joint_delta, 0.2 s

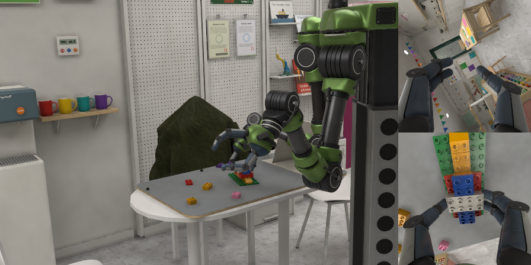R joints 37 -14 122 29 -82 131, 373 -381 804, -1 -2 -100, -97 -24 1, 58, tips 0 -37 144, 12 38 146, -12 38 146. L joints 46 12 135 0 -107 -45, 491 550 1112, 91 28 -29, -39 38 -84, 43, tips 0 30 145, 12 -29 146, -12 -29 146. Torso joints 588. Base. Camera 512 1730 1422, 3 -98 -20, -100 -2 -4

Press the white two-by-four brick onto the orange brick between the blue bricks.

R501501504500495502485t500521496i500482497m500482497 L501499500501500500501t500500500i500500500m500500500 B500500500
